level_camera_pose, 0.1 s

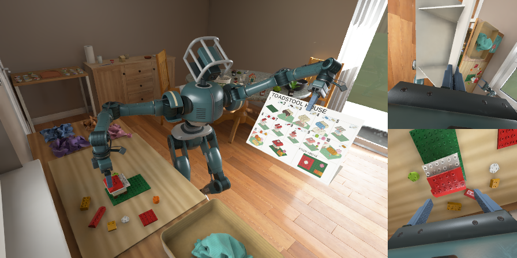R -370 688 727, -2 100 -1, 54 0 -84, 99. L 550 397 906, -37 87 -33, -64 -50 -58, 3. Base. Camera 828, 2 50 87, 100 -3 0
R407672432498600499554500416099 L637599477463587467436450442003 B500500500

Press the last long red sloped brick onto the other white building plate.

R406672422499600500533500406104 L637599476463586466436450442000
